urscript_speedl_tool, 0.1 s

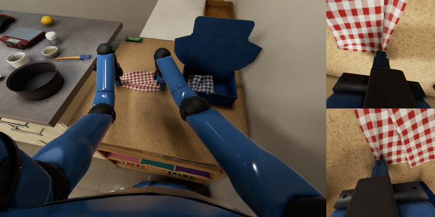R -2 635 572, 1 100 4, 12 -4 99, 2. L -268 633 606, 0 100 4, -10 4 -99, 2. Base. Head 7 56. Camera 655, 0 83 56, 100 0 0

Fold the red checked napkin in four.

speedl(in_tool([0.007, 0.003, -0.004, -0.05, 0.00, 0.01]), a=5) # right
rq_move(241) # right
speedl(in_tool([0.001, -0.001, -0.004, 0.00, 0.00, 0.00]), a=5) # left
rq_move(255) # left
set_base([0.000, 0.000, 0.00])
set_head([0.00, 0.00])
